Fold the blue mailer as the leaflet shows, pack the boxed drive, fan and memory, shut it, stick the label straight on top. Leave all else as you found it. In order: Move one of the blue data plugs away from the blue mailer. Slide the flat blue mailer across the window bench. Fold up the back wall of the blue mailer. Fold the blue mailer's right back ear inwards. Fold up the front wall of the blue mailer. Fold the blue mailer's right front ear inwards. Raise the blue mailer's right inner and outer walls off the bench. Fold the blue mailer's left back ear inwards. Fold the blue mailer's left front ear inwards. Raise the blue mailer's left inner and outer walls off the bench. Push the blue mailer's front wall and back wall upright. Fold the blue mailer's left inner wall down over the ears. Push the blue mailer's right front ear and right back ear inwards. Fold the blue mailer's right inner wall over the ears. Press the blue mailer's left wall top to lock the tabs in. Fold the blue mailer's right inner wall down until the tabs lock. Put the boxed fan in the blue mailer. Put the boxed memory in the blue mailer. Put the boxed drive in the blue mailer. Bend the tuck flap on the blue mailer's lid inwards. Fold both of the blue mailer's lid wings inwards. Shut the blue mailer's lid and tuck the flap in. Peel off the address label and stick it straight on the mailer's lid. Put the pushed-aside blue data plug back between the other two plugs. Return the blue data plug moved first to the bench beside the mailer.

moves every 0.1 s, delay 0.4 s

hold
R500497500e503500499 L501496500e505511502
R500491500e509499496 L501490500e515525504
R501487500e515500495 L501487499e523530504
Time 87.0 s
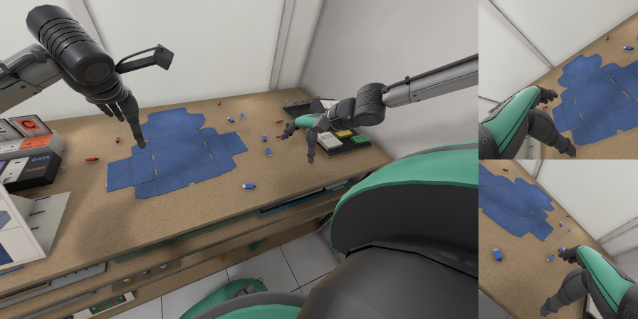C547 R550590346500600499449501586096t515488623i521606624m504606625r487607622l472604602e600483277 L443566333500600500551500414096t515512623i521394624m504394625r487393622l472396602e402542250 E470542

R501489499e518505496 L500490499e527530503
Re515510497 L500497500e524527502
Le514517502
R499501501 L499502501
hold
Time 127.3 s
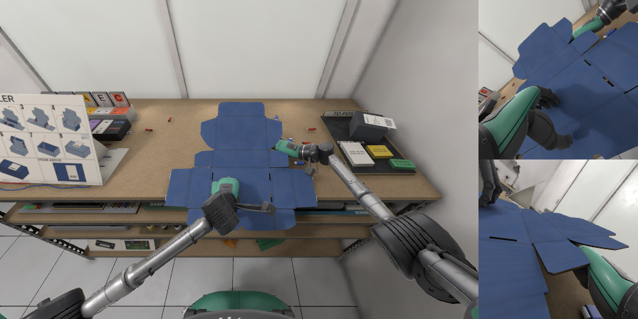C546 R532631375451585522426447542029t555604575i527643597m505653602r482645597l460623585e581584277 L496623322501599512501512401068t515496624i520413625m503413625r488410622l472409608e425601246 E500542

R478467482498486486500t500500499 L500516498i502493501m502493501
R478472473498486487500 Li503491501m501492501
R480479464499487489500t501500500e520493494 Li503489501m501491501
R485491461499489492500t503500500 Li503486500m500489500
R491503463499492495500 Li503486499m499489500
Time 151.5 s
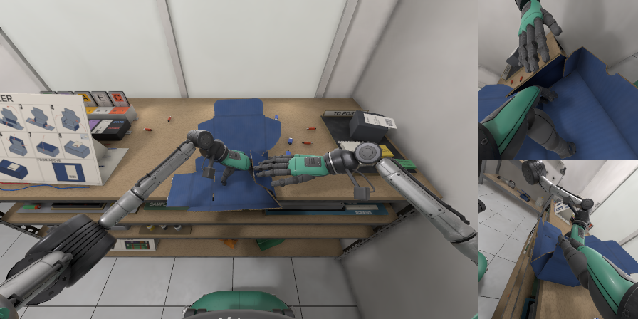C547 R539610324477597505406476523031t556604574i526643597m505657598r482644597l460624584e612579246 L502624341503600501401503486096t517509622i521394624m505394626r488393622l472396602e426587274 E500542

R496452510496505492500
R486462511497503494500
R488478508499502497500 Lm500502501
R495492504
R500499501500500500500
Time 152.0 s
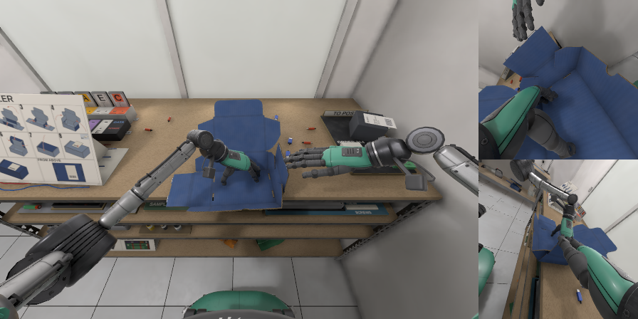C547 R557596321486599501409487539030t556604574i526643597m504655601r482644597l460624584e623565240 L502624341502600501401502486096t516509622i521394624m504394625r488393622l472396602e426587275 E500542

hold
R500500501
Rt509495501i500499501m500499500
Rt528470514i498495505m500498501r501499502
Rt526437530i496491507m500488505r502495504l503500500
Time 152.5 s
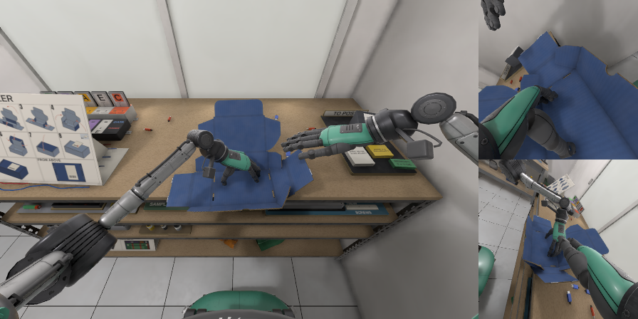C547 R554585324492600499410493542030t556604574i526643597m504654602r482644597l460624584e621563248 L502624341502600501401502486096t516509622i521394624m504394625r488393622l472396602e426587275 E500542

Rt496408539i495489508m500483505r504490506l506500500
Rt451400525i497492505m500483503r504490505l508501499 Lm500501501
Rt437424503m500493499r503495501l506501499
Rm500496500r501496501
Rt478481489 Lt501500500m499501501
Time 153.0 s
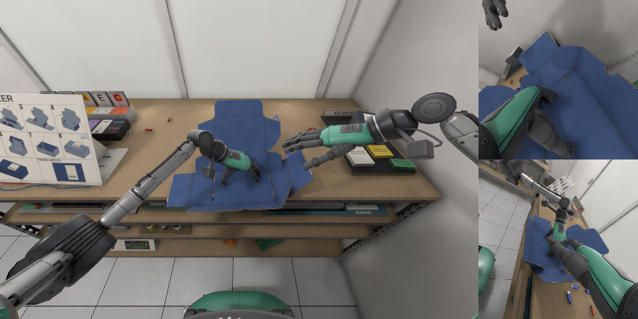C547 R554585324492600499409493542053t581575589i524638602m504648605r483643599l461624584e621563248 L502624341502600501401502486096t516509622i521394624m504394625r488393622l472396602e426587275 E500542

Rt491493493
Rt494497496
Rt498499499
Rt500501500i500498501m499498501r500499501l500499501
R494502508500497499500t501506506i500493506m499492506r500493506l502495506 L498503499
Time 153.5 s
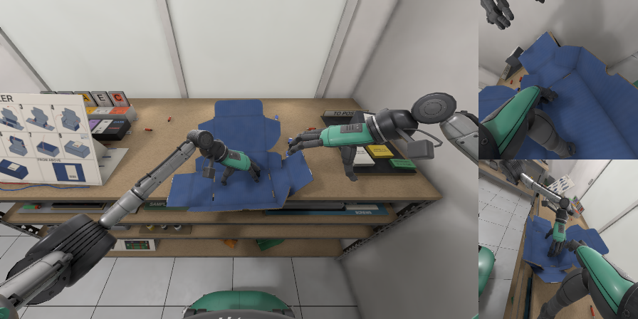C547 R554585324491600499409493542096t519467610i521630607m505631608r487631604l469625584e621563248 L502624341502600501401503486096t516509622i521394624m504394625r488393622l472396602e426587275 E500542

R485503518501492499500t500512510i500488510m500487510r500488510l502491510 L498496499
R477504526501489498500t500510508i500489509m500488509r500488509 L495484500499497500500t500501501
R472505529502487498500t500508505i500487508m500488508r500488508l501491508 L489472500500494499500t498503501m501500500
R470505526502487498500t500505503i500487508m500488507r500488507l501489508 L476467498501489498500m501499499
R469505521502488498500t500504502i500490506m500495503r500491506l500490508 L464466497501484496500t499502500
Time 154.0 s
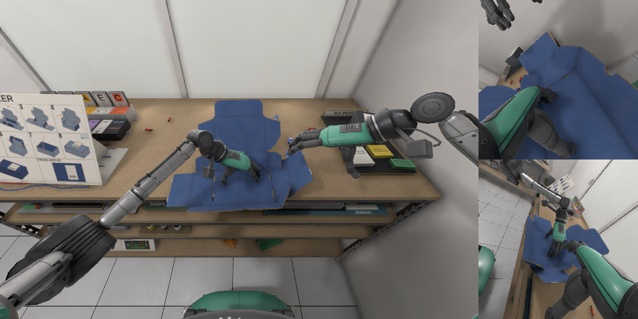C547 R553586325492600499409493541096t515466608i521627609m504628611r487629607l470623585e620564250 L502624341502600501401502486096t516509622i521394624m503393626r488393622l472396602e426587275 E500542

R467507514502491498500t500504502i500495503m500495503r500496503l500495504 L454472497501483495500
R463510508501493498500t500505503i500497501r500498501l500497502 L448482497501485495500
R457515504501494499500t500507504i500499500m500499500 L444490498501488496500
R451519501501495500500t500506502i500494502m500495501 L443493498501490497500
R450526500500497500500t500502501i500501500m500499500 L443494498502491497500
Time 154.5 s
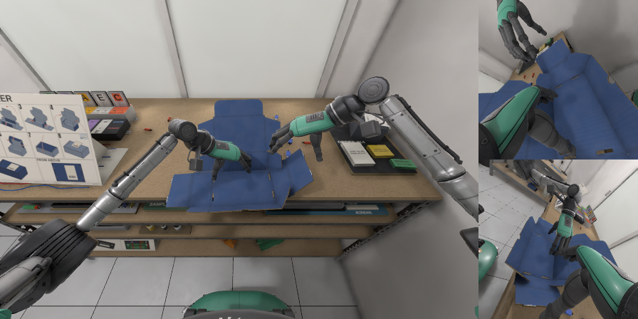C547 R539588338495600500402496519096t515479618i521608623m504609624r488609620l472607600e605570270 L492610340505600502404506471096t515512623i521394624m504394625r488393622l472396602e417585270 E500542

R453532499500498499500l500499501 L443495498502491496500
R465541500t500501501i500502499 L457497499501493497500
R479549501m500501500l500501500 L478498499
R492546502501500501500 L493499500500499500500
R498536501
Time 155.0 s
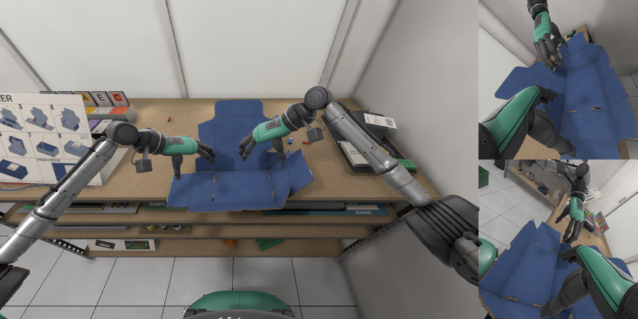C547 R516597340498600500400498509096t515487622i521604625m504605625r488607621l472604602e590575279 L463604339512599508414514451096t515512623i521394624m504394625r488393622l472396602e398582254 E500542

R500525500
R500518499
R500513500
R500510500
R501508500
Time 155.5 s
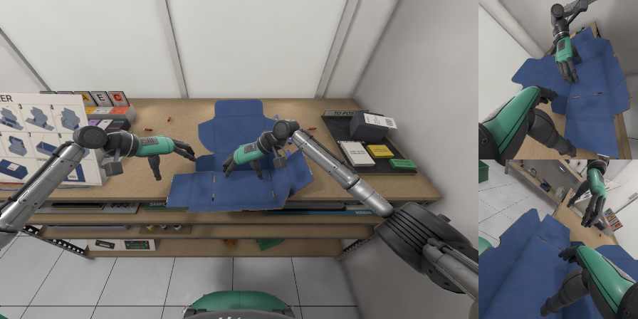C547 R505619341498600500400498507096t515488623i521605624m504606625r488607621l472604603e582582278 L451603338515598510418518445096t515512623i521394624m504394625r488393622l472396602e392579247 E500542

hold
Rm500500501
hold
hold
Rm499501501
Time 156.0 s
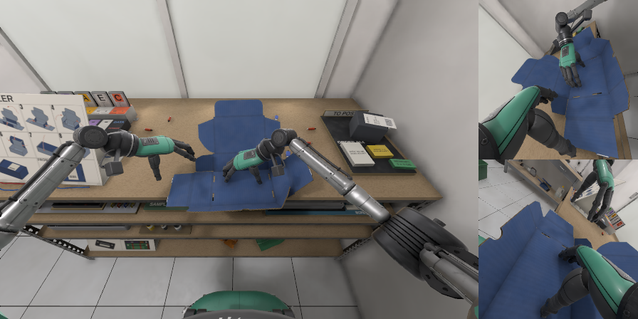C547 R505624342497600501400497508096t515487623i521605624m504606625r488607621l472604603e581583277 L451603338515598510418518445096t515512623i521394624m504394625r488393622l472396602e393579248 E500542

Rt500502501
L500500502
hold
Rm499501501
hold
Rt500502501
hold
Lt519493502i501492497m500496500r500499500
Lt548461497i502481490m500486497r499491497l499498499
Rt500503501m499502500 Lt558430479i504470479m500466488r498480491l495492494
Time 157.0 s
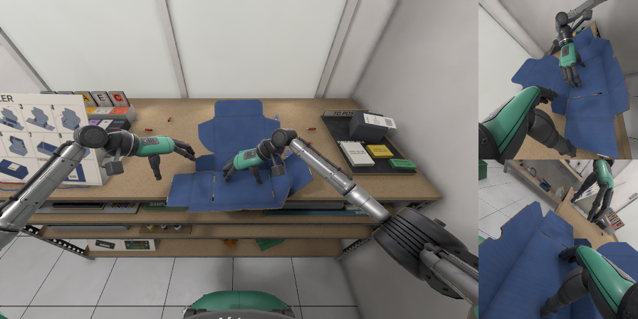C547 R505624342497600502400497507096t515487623i521605624m504606625r488607621l472604603e581583277 L451603339515598510418518445096t515512623i521394624m504394625r488393622l472396602e393579248 E500542

Lt534412460i504473478m500467485r496476487l491486489
Lt492421456i503484485m500473483r496478485l491486487
Li502493492m500487489r498486489l493490490
Li501497497m500492492r499490491
Lt491494497r499493493l498497496
Rm498501501 L495503501500499500500l499498497
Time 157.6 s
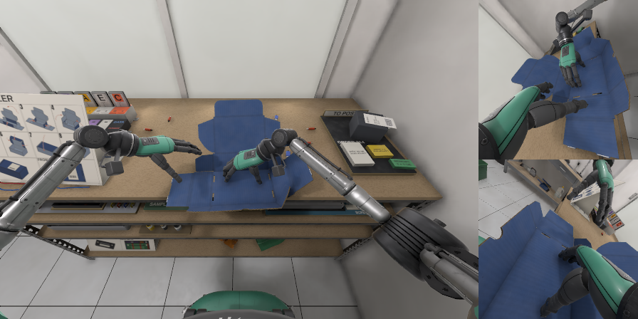C547 R505624342497600502400497508096t515487623i521605624m504606625r488607621l472604603e581583277 L451603339515598510418518445067t580445603i525364605m504362615r485374613l467389598e393579248 E500542

Rt501503501 L477513501500498500500t498499500l500498497
L458523501501496499500t500499499
L450529502501495498500
L455533508501496498500
L472537523501500498500t501500500
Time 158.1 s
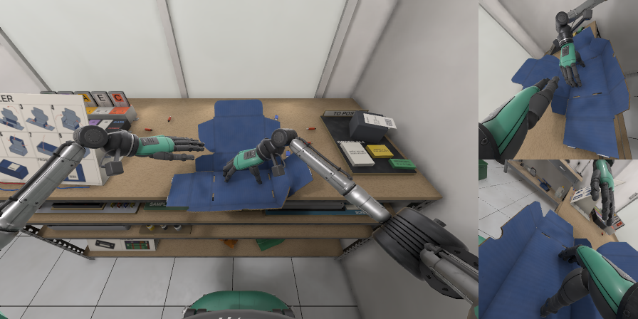C547 R505624342497600502400497507096t515488623i521605624m504606625r488607621l472604603e581583277 L451603339515598510418518445031t556397575i527357597m504347602r482355598l460379588e392579247 E500542

R501508500m499502500 L490539536502504498500
L505537542502508499500t501500500
L516533537501510499500t499500500
L528522519500510500500t499500500
L533508499500509501500t499500500
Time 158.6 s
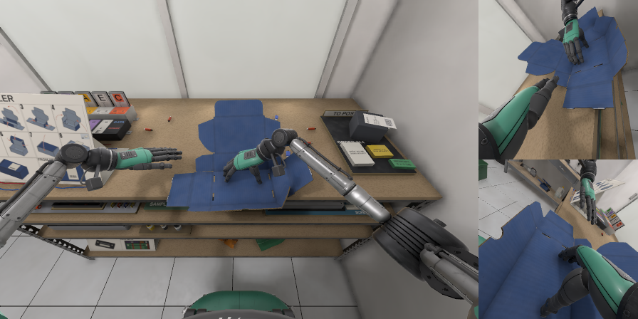C547 R505624342497600502400497507096t515488623i521605624m504606626r488607621l472604603e582583278 L430618343518598513422522441030t556396575i527357597m504346602r482355598l461379588e392580242 E500542

L524487483500505503500
L514472473498500504500
Rm498501500 L514472467498496504500
L522480465498492503500i501499499
L531486468498488503500
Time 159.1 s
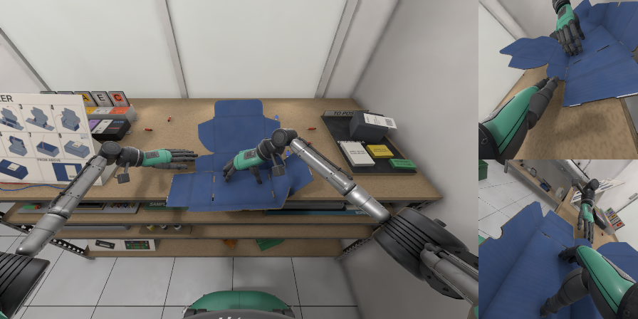C547 R505624341497600502400497507096t515488623i521605624m504606625r488607621l472604603e582583277 L440632355521597511414524455030t556397575i527357597m504346602r482355598l461379588e405585259 E500542

L536489473498486502500i502499498
L536494481498485501500i502499498l499498497
L532497488498486500500
Rm499501500 L526499494499488499500
L514500498500493499500
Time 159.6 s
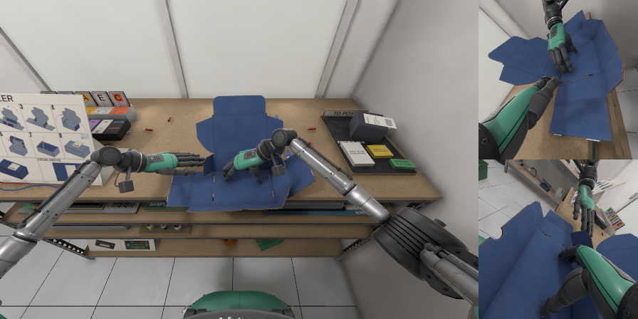C547 R505624341497600502400497507096t515488623i521605624m504606625r488607621l472604603e582583277 L450621338513599510418516445030t556396574i526357597m504346602r482355598l461379588e396583244 E500542

L484501499502502498500i499500501
Rm499501501 L457502496504510496500m502500499
Ri500502499m500501500 L448507485504511495500i499501501m501500500e471472469
Rt500507502i500499500m500499500 L454512473503509496500e478476461
Rt500510503i500497501m500498501 L463517462502507497500e486480456
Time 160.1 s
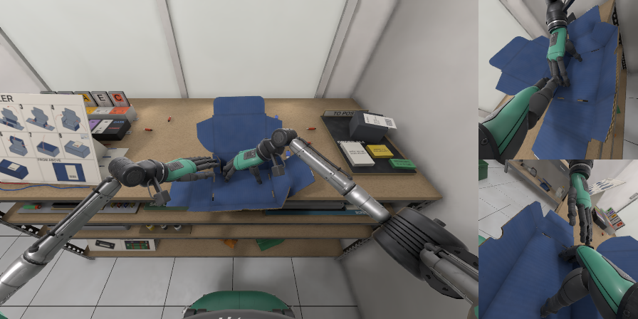C547 R505624341497600502400497507096t515488623i521605624m504607625r488607621l472604603e581583277 L464619332510599510432514428030t556396574i528356596m503347602r482355598l461379588e398587240 E500542

Rt500511503m500498501 L471518460502506497500
Rt500512503i500497501 L481513472
Rt500509502i500497501m500496501 L490508487
Rt500506502i500499501m500497501 L497503497499501500500
Rt500504501i500501500
